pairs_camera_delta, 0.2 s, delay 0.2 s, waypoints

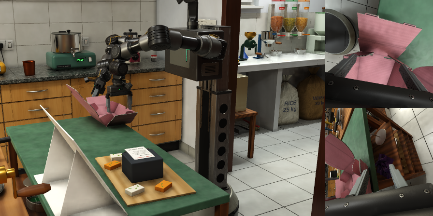R -413 -44 2330, -25 77 -58, -36 48 80, 50. L -219 3 2029, 0 97 26, -87 12 -47, 106. Base. Camera 618, 0 -97 -26

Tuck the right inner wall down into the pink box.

R: position x=+5 y=-8 z=-12 rotation rx=+0.3 ry=-0.6 rz=-0.2 | L: position x=-2 y=+11 z=+7 rotation rx=-0.3 ry=-0.4 rz=-0.1 grip=-33 | base forward=+0 left=+0 turn_left=+0.0
